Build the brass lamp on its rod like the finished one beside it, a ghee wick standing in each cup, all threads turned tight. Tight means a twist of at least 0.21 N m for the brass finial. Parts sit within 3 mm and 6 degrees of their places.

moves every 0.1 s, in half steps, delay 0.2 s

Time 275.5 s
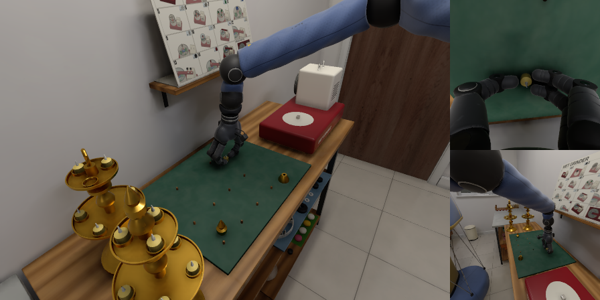C535 R499644444490599504427495432019t500478659i515520660m485520660e606513431

Rt500503500i500495500
Rt500499500i500499500m500495500
Rm500495501
R501498498t500500499m500501500
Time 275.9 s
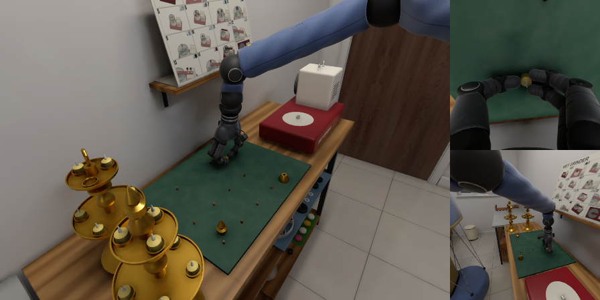C535 R499644444489599504427495432011t500482659i515516660m485514660e606513431

Rt500503498i500498499m500501499
Rm500501499
Rt500503499m500499499
Rt500502500
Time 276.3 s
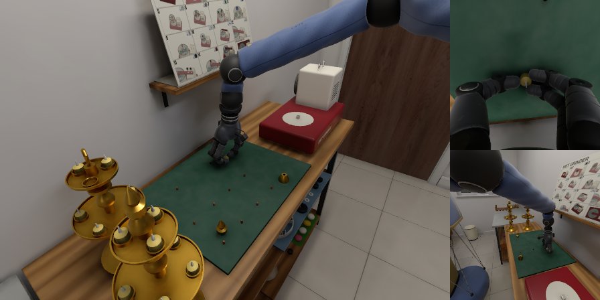C535 R499644444490599504427495432011t500481658i515515660m485513660e606513431

hold
R501494496i500497499
R501492496
R499486497
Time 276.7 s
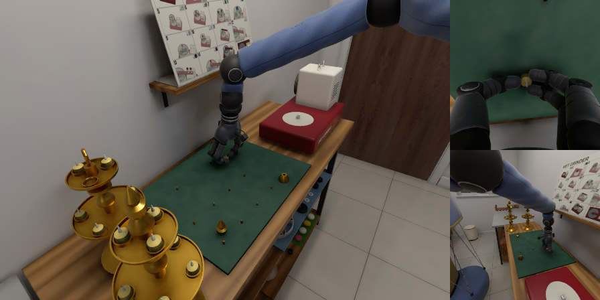C535 R499644444490599504427495432010t500482658i515515660m485513660e606513431

R501482498
R501464496
R498440492e501472498
R491424474e493462496
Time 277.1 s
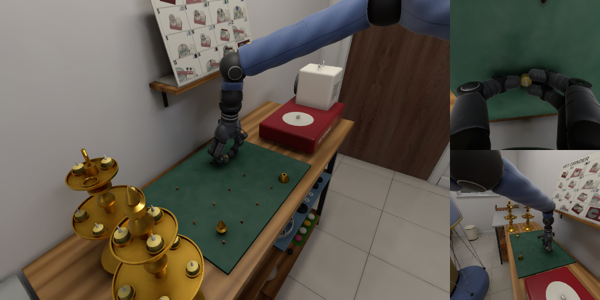C535 R499641444490599504427495432010t500482658i515515660m485513660e607511431

R479424442
R471432422501500498500
R466438414t500502499m500498499
R466440412t500503499i500496498e465472488
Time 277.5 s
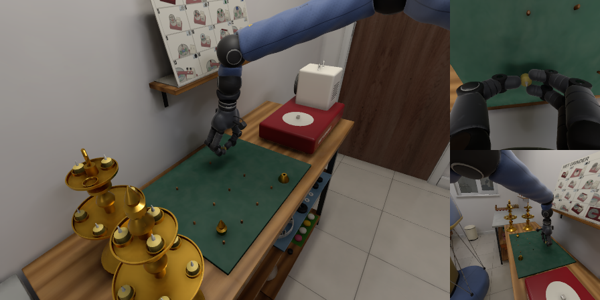C535 R496628438489599505427495432010t500482658i515515660m485513660e607505430

R467440410e461470486
R466440412e460470485
R467440413
R466440412
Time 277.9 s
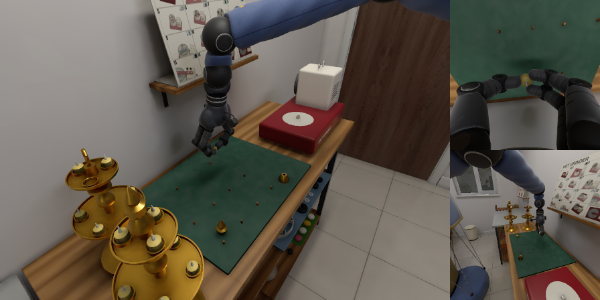C535 R489615419489599506427496432009t500482658i515515660m485513659e600498427

R467440410e450454474
R467440410e446438466
R466438412e452446467
R466440412e452456467
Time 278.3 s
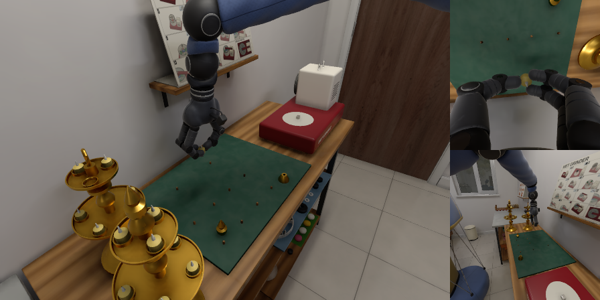C535 R481603400489599505427496432009t500482658i515515660m485513659e591489423

R467440413e450440459
R467440413e451438455
R467438410e452456457
R463442412e449472461
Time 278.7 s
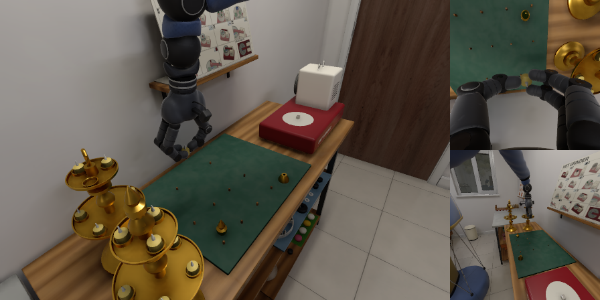C535 R474590382489599505427496432009t500482658i515515660m485513659e580475414

R458444416498500499500e446454449
R447450418e440444435
R436456420e434460433
R426462428e429482437
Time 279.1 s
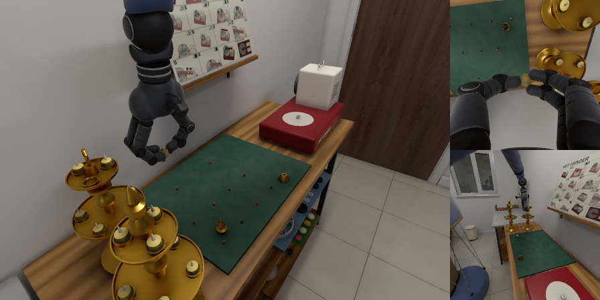C535 R464576361490599505427496432009t500482658i515515660m485513659e565461399

R418470435e426494438
R416478443e427502436
R420484451e432508440
R439496468e449514458
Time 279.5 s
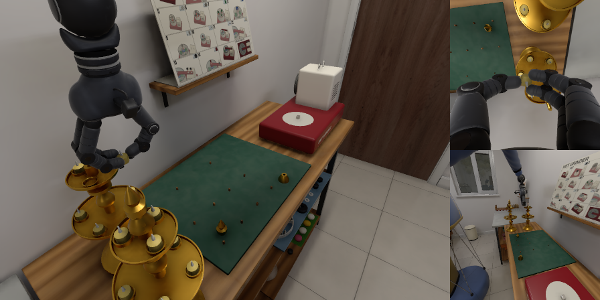C535 R449569347490599505427496432009t500482658i515515660m485513659e553457388

R470512494e472516484
R490520510
R498512511
R499504502
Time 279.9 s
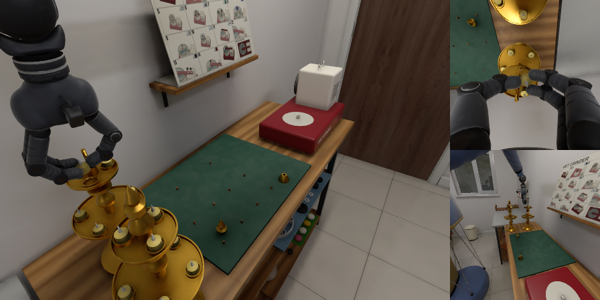C535 R436569341491599505427497432009t500482658i515515660m485513659e542459378

R499502497
hold
hold
hold
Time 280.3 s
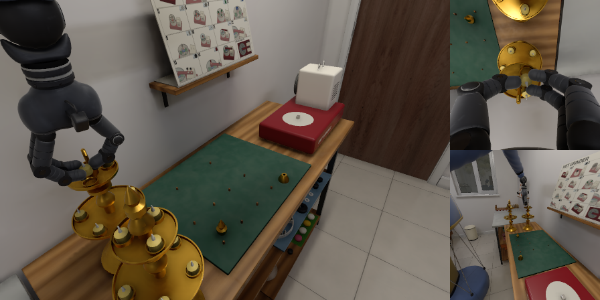C535 R435572343490599505427496432009t500482658i515515660m485513659e542460379

hold
hold
hold
R502498497
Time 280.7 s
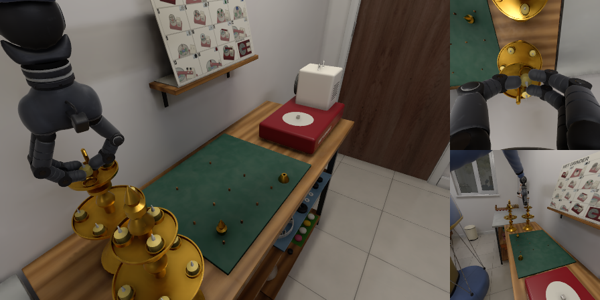C535 R435572343490599505427496432009t500482658i515515660m485513659e542460379

Rt500502500i500495497
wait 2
R501506496493500500500
R502516494486500500500
R502520497489500502500
